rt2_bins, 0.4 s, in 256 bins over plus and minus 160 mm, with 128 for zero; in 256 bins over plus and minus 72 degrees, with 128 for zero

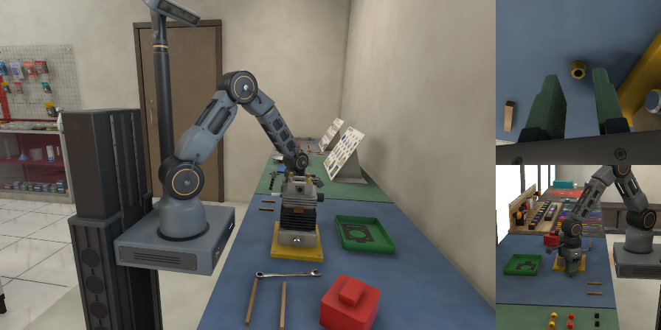R 391 252 45, 0 -1 -100, 50 -87 1, 28. Base. Camera 382 -715 456, -16 96 -25, 99 17 1

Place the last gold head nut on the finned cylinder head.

0 128 128 118 128 128 129 186 128 128 128
